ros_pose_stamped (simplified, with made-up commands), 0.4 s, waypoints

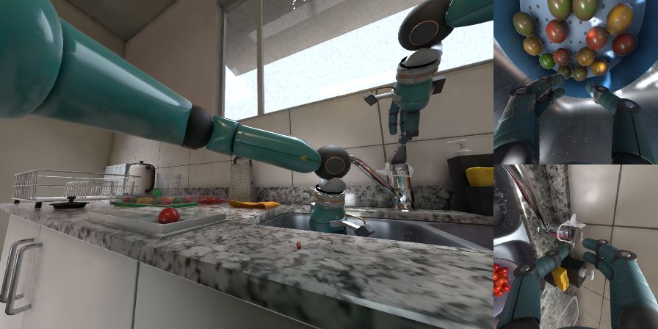R 718 -111 372, 82 0 -57, 57 -1 82, 21, tips 0 -20 145, 12 19 147, -12 19 147. L 610 80 61, 31 12 -95, -81 56 -19, 31, tips 0 24 145, 12 -24 146, -12 -24 147. Base. Head 29 -9. Camera 165 41 227, 86 48 15, 49 -87 0
right_pose: {position: {x: 0.7177, y: -0.1110, z: 0.3722}, orientation: {x: 0.629, y: 0.622, z: 0.331, w: 0.328}}
right_gripper: {position: 0.0214}
right_thumb: {thumb_x: 0.0000, thumb_y: -0.0199, thumb_z: 0.1452}
right_index: {index_x: 0.0115, index_y: 0.0186, index_z: 0.1467}
right_middle: {middle_x: -0.0115, middle_y: 0.0186, middle_z: 0.1467}
left_pose: {position: {x: 0.6097, y: 0.0804, z: 0.0613}, orientation: {x: -0.468, y: 0.868, z: -0.021, w: 0.164}}
left_gripper: {position: 0.0307}
left_thumb: {thumb_x: 0.0000, thumb_y: 0.0242, thumb_z: 0.1455}
left_index: {index_x: 0.0115, index_y: -0.0235, index_z: 0.1464}
left_middle: {middle_x: -0.0115, middle_y: -0.0238, middle_z: 0.1469}
base: {forward: 0.0000, left: 0.0000, turn_left: 0.000}
head: {pan: 0.507, tilt: -0.155}

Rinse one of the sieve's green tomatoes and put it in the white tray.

right_pose: {position: {x: 0.7182, y: -0.1098, z: 0.3725}, orientation: {x: 0.630, y: 0.623, z: 0.329, w: 0.327}}
right_gripper: {position: 0.0218}
right_thumb: {thumb_x: 0.0000, thumb_y: -0.0196, thumb_z: 0.1452}
right_index: {index_x: 0.0115, index_y: 0.0183, index_z: 0.1463}
right_middle: {middle_x: -0.0115, middle_y: 0.0183, middle_z: 0.1463}
left_pose: {position: {x: 0.6063, y: 0.0785, z: 0.0313}, orientation: {x: -0.469, y: 0.868, z: -0.021, w: 0.163}}
left_gripper: {position: 0.0296}
left_thumb: {thumb_x: 0.0000, thumb_y: 0.0222, thumb_z: 0.1454}
left_index: {index_x: 0.0115, index_y: -0.0221, index_z: 0.1465}
left_middle: {middle_x: -0.0115, middle_y: -0.0214, middle_z: 0.1468}
